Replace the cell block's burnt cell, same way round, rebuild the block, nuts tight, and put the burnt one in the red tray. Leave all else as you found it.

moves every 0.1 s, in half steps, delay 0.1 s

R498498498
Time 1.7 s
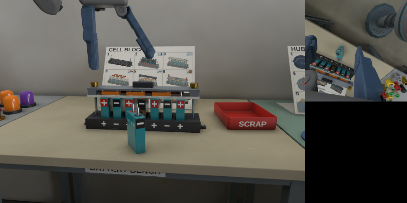C514 R476514359500600500401500489090e421381321

B502496500
B508487500
B516475500
B523463500
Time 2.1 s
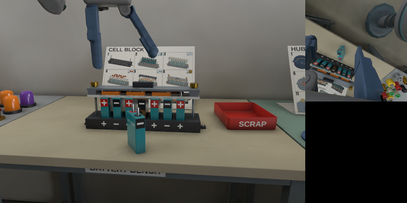C514 R478513361500600500401500489090e423381322

B528455500
B531451499
B532450499
B530452500
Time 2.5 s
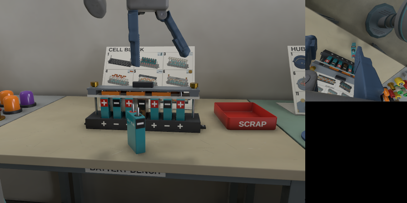C514 R497514376500600500401500489090e439381336

B525459500
B519469500
B512482500
hold
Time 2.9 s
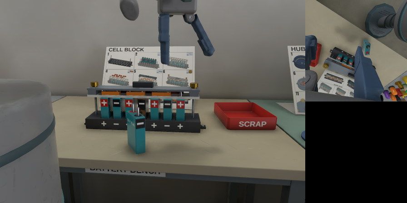C514 R512514388500600500401500489090e455380348

hold
hold
hold
hold
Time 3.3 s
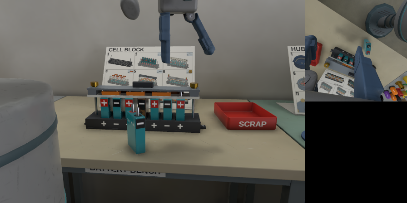C514 R511513388500600500401500489090e456380350

hold
hold
R503490506500512500460
R510486521500530500460
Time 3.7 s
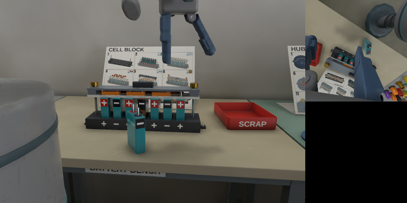C514 R512514388500600500401500490090e457381350

R520492544500558500460
R531502562500584500461
R539512576500600500500
R540516580502608499500
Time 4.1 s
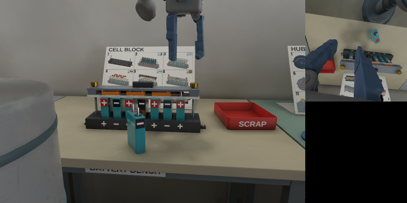C514 R517513399500600499407500538050e460383355

R538520582502610499500
R539520582502610499500
R540524581501610498500
R541526582501610498500
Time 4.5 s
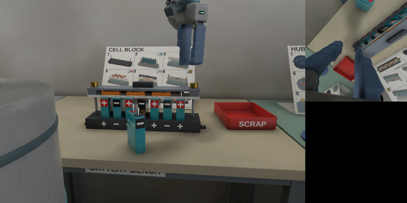C514 R526518417499600499464500593037e469393367

R538530579501606498500
R535534573500598498500
R524532551502572498500
R515526529503542497500
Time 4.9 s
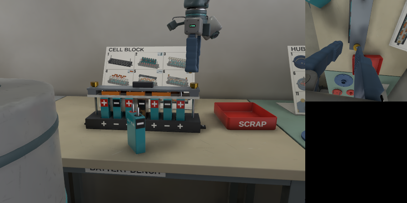C514 R535526434499600499538502593037e477406378

R505512511503518497500
hold
hold
R498496496500500500500
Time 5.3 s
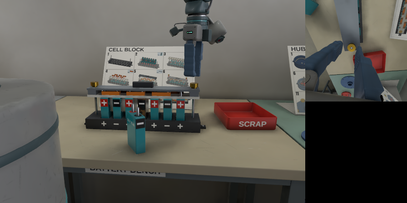C514 R536529436500600500549500587037e479410381

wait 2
R499498498
hold
R501504497
R504514495
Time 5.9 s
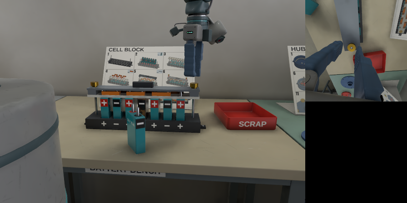C514 R536529436500600500549500587037e479410381

R504526495
R501532497
R498530496
R496522493
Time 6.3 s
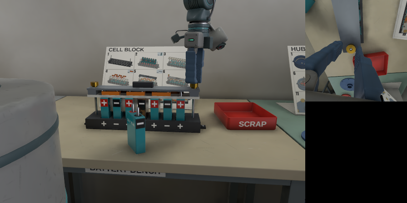C514 R537535436500600500549501587037e481413383

R497510495
R498500496
hold
R498496496500500500463
hold
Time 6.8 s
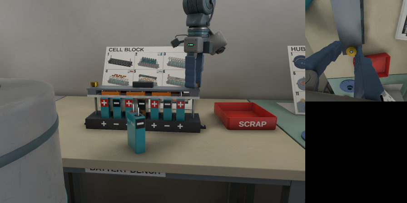C514 R537538435500600500549500587037e482414383

hold
hold
hold
R497496499500500500500
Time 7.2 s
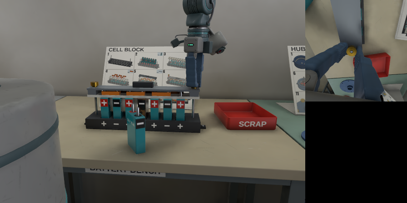C514 R537538435500600500549500587024e482414383

hold
hold
R493496499500452500500
R489496501500402500500
R485496500500382500500
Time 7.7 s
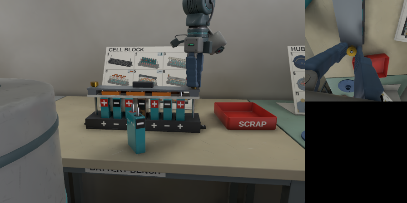C514 R536538435500600500537500593024e481414383

R485496496500382500500
R486496493500382500500
R486496490500382500500
R488496489500382500500
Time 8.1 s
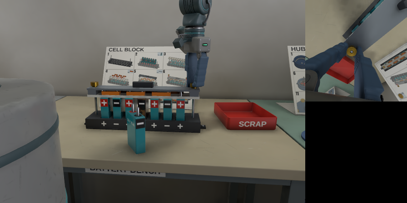C514 R534537435500600500452500588024e480412383

R491496486500382500500
R494496485500382500500
R497496484500382500500
R501498484500382500500
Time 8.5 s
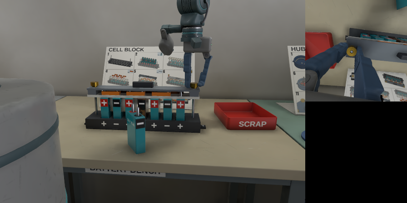C514 R532537433500600500402500519024e479411382

R503498484500382500500
R506498485500382500500
R509498487500382500500
R511496491501382498500
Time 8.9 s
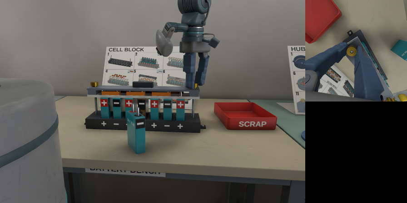C514 R533537431500600500423500436024e480410381

R511496492502382499500
R513496494501382497500
R514496497502386498500
R512496500502404498500
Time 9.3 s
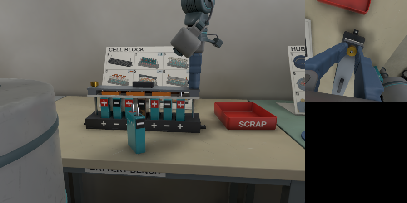C514 R535537430499600500501500400024e481410380

R508496500502428499513
R504498500503460499500
hold
R498496499
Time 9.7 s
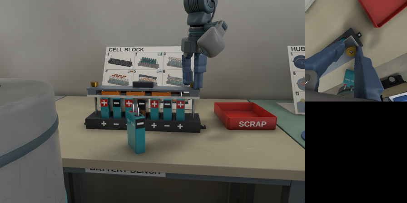C514 R537537430500600500553500415037e482411380

R497496498500508500500
R494496491500548500500
R490498489500592500500
R484496491500614500500
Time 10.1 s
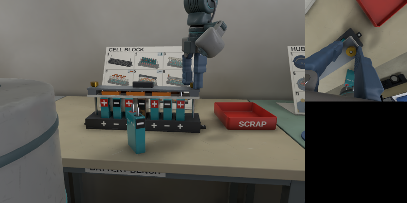C514 R537537430500600500541500409037e482411380

R482496496500618500500
R482498502498618500500
R485498505498618500500
R486498509500618500500
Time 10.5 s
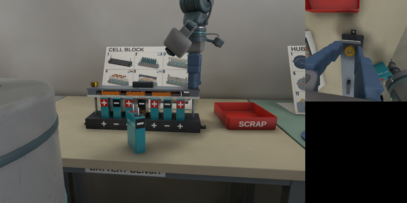C514 R533537429500600500458500409037e480409380

R489496511500618500500
R491496514500618500500
R495496513500618500500
R499498512500616500500
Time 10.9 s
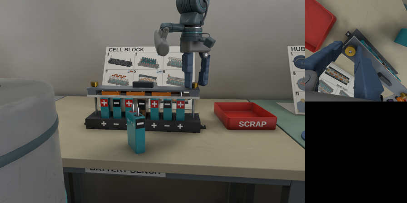C514 R531537432500600499403500475037e479410382

R502498512502616500500
R504496513502618500500
R506496510500618500500
R510496507499618498500
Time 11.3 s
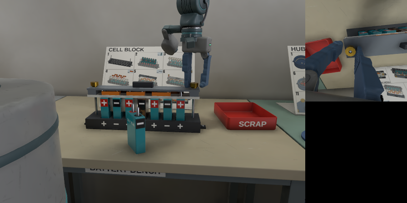C514 R532537435499600500419500558037e479412383

R513498506500616497500
R514498503501616498500
R515496498500618500500
R515496493500618500500
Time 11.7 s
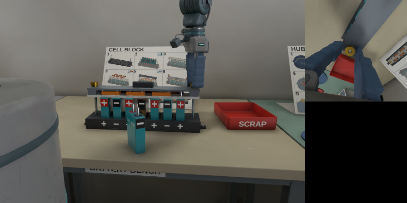C514 R535537437500600500493500600037e481414384

R513496492500616498500
R511498490499616498500
R509498487500618500500
R506498483500618500500
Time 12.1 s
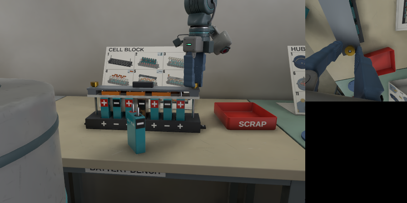C514 R538537435500600500572501570037e482415383

R503496481500614500500
R497496484499594497500
R491496491498570498463
R492496494500540500500
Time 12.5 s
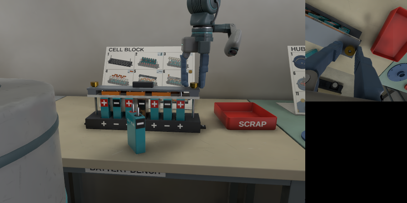C514 R539537432500600500600500495037e483413381

R495496497
hold
hold
hold
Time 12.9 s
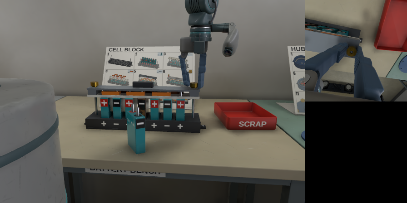C514 R538537432500600500597500478024e482413381

R500496502500450500500
R500496508500402500500
R497496510500384500500
R495496509500382500500
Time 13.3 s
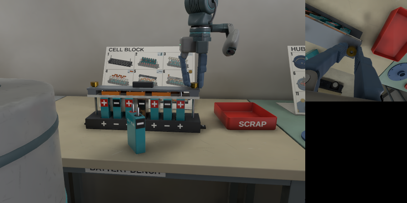C514 R538537433500600500599500513024e482413382

R493496508500382500500
R491496506500382500500
R489496503500382500500
R487496501500382500500
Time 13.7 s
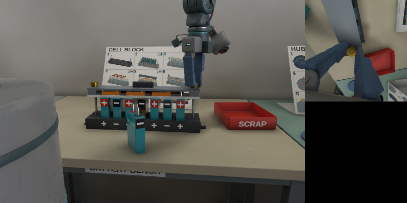C514 R537537435500600500554500584024e482414383

R487496498500382500500
R487496495500384500500
R489496493500384500500
R489496490500382500500
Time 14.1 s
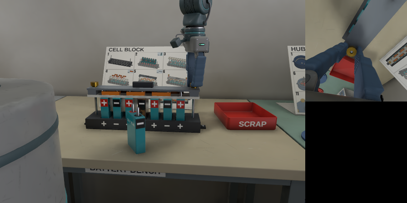C514 R534537436500600500470500595024e480412383

R491496488500382500500
R493496487500382500500
R495496486500382500500
R499496486500382500500
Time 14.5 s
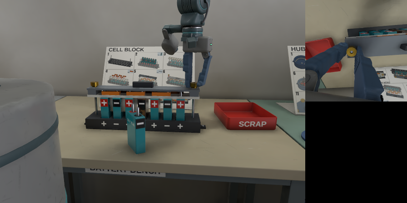C514 R532537434500600500407500537024e479411382

R500496486500384500500
R503496486500384500500
R506496487500382500500
R508496489501382498500
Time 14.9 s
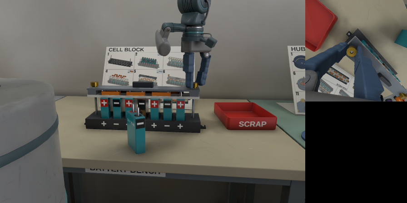C514 R532537431500600500412500453024e480410381

R509496489501384498500
R511496492502384499500
R511496495501382497500
R512496498502386498500
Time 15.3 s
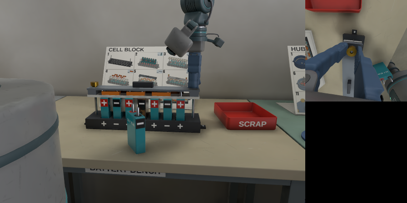C514 R534537430499600500480500402024e481410380

R510496500502404498500
R506496499502428499513
R503496499501462498500
R501496498501488498500
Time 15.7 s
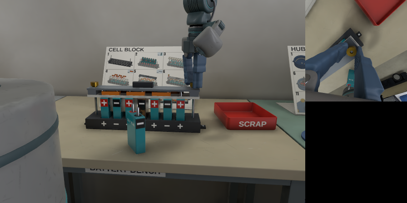C514 R537537430500600500549500413024e482411380

hold
R497498498502508501500
R493498493500550500500
R490498486500594500500
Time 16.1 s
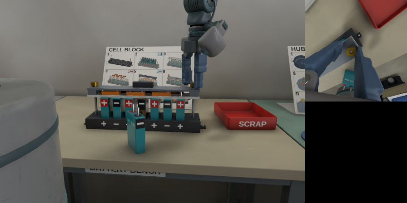C514 R537537430500600500552500415037e482411380

R484496491500614500500
R482496496500616500500
R482498502500618500500
R485498505500618500500
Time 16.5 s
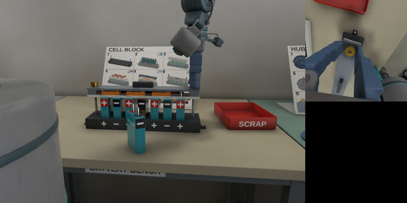C514 R534537429500600500478500402037e480409380

R486496509500618500500
R489496511500618500500
R491496514500616500500
R495498513500616500500
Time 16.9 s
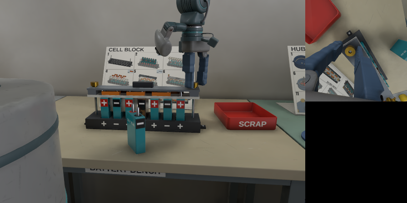C514 R532537431500600499411500455037e479409381

R498498514502618501500
R501498512502618500500
R504496511500618500500
R507496510500616500500
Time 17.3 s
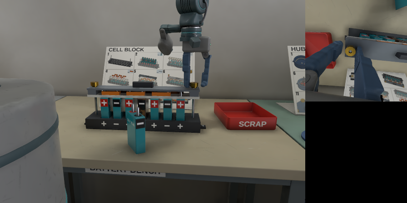C514 R532537434500600500408500539037e479411383

R511496509502616499500
R514496505501618499500
R513498501500618500500
R513498498500618500500
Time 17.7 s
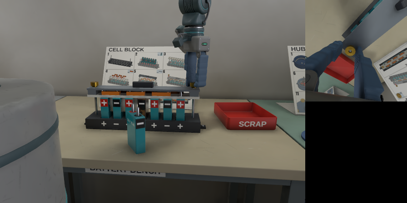C514 R534537436500600500471500596037e480413384

R514496495500616500500
R513496492500616498500
R511496489499618498500
R509498487500618500500
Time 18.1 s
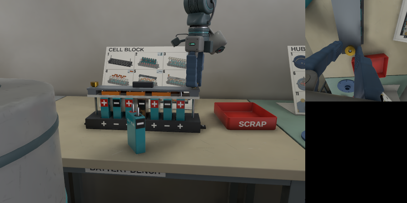C514 R537537436499600500555500583037e482414383

R507496484500616500500
R504496482498614499500
R497496484498596499500
R491498489500570500463
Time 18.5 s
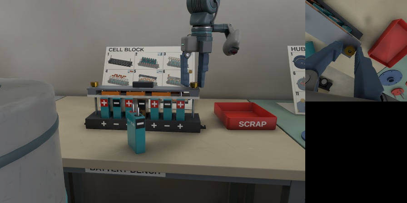C514 R539537433500600500599500512037e483414382

R492498494500538500500
hold
R498496498500502500500
R498496498500500500500
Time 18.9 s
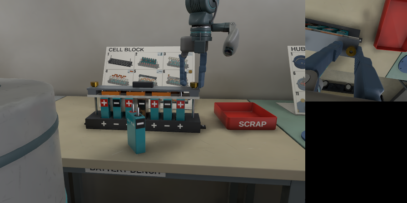C514 R538537432500600500598500478037e482413381

hold
hold
hold
hold
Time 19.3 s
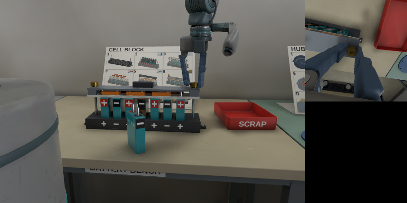C514 R538537432500600500598500478024e482413381

hold
R500498502500452500500
R500498508500402500500
R497498510500382500500
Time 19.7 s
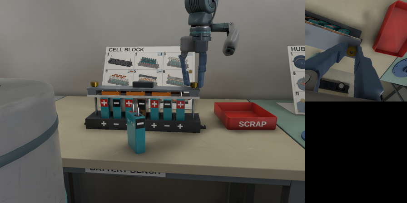C514 R538537433500600500600500502024e482413381

R495498509502382500500
R493498508502382501500
R490498505502382501500
R489498503501380501500
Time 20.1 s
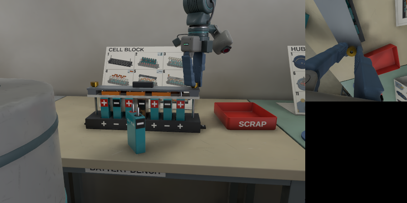C514 R537537435500600500563500578024e482414383

R487498501501380502500
R487498498500382500500
R487498496500382500500
R489498493500382500500
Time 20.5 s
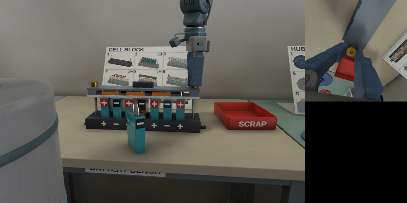C514 R534537436500600500481500598024e480413383

R489498490500382500500
R491498488500382500500
R493498488500382500500
R495498486498382501500
